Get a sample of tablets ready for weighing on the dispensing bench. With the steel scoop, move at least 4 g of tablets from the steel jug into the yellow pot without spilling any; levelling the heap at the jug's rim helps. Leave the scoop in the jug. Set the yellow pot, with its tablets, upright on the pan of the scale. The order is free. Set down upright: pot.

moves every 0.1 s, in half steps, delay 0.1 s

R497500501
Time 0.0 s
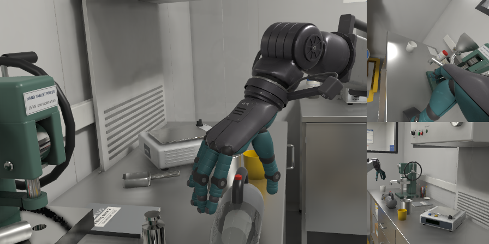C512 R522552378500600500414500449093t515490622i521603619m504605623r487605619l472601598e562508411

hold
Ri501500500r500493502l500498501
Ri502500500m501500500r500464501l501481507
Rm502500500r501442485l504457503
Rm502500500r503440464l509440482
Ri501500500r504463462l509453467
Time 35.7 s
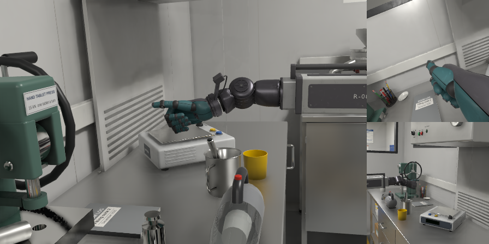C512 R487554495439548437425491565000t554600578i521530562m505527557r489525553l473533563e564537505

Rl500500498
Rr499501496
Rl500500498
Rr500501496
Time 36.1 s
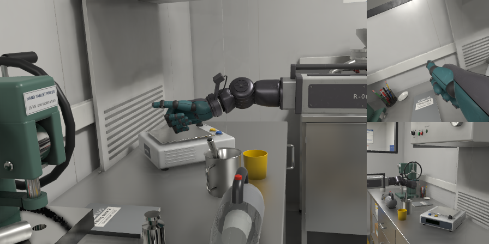C512 R487554495439548437425491565000t554600578i521530562m505527557r489525551l473532562e564537505

Rl500500498
hold
Rl500500498
hold
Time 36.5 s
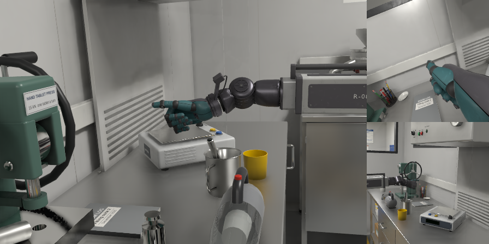C512 R487554495439548437425491565000t554600578i521530562m505527557r489524549l473532561e564537505

hold
Rl500500498
hold
hold
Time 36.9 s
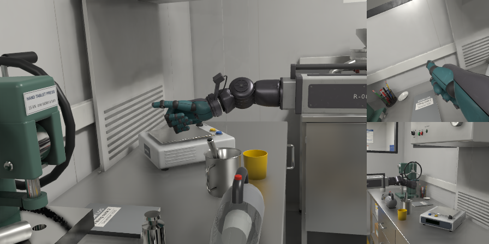C512 R487554495439548437425491565000t554600578i521530562m505527557r489524549l473531560e564537505

Rl500500498
hold
hold
Rl500500498
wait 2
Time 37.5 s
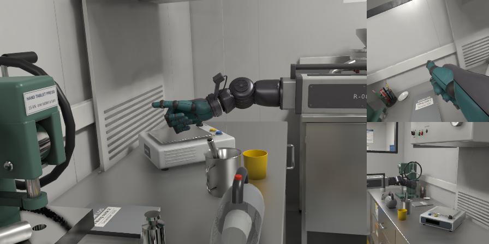C512 R487554495439548437425491565000t554600578i521530562m505527557r489524549l474530559e564537505

Rl499500498
hold
Rl500500498
Rl500500498
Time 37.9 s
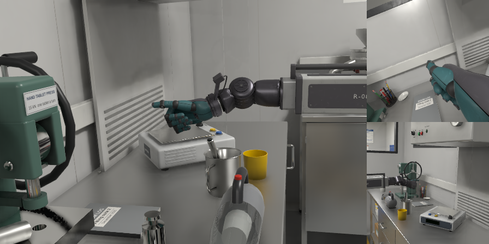C512 R487554495439548437425491565000t554600578i521530562m505527557r489524549l473530558e564537505

hold
Rl500500498
hold
Rl500500498
